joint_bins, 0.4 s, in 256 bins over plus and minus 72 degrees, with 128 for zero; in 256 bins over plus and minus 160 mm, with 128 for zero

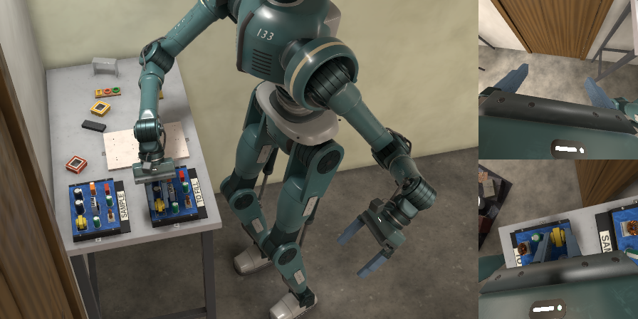R joints 49 12 -71 84 -126 63 -12, 460 88 875, 14 48 -86, 96 -27 1, 26. L joints -35 16 84 117 -96 90 -66, 174 559 1016, 75 -3 -66, -24 -94 -23, 110. Torso joints 479. Base. Camera 848 1212 2300, -34 -59 -73, -87 49 0

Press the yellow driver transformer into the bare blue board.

126 128 127 126 127 125 127 0 128 128 128 128 128 128 128 255 128 128 128 128
